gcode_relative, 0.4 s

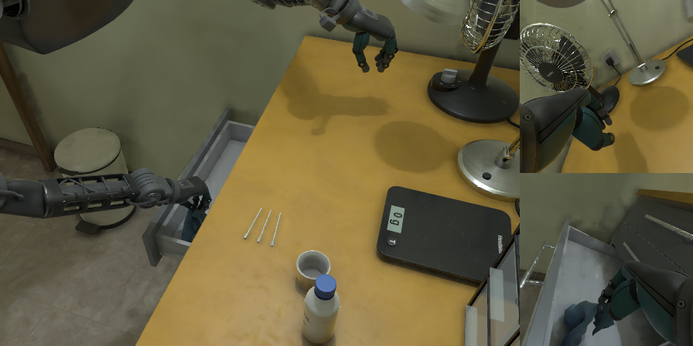R 317 -38 605, 5 15 -99, 34 92 16, 0, tips 14 37 124, 22 49 125, 4 50 125, -12 47 122. L 672 185 1027, 9 13 -99, -86 -50 -14, 15, tips 15 -32 124, 21 -62 125, 4 -62 125, -12 -62 122. Base. Camera 865 -679 1561, -34 62 -71, 88 48 0

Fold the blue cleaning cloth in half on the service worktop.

T1 G91 G1 X4.7 Y-0.7 Z74.4 A-9.1 B3.4 C1.3 S0.0
T2 G91 G1 X0.0 Y0.0 Z0.0 A0.0 B0.0 C0.0 S15.2
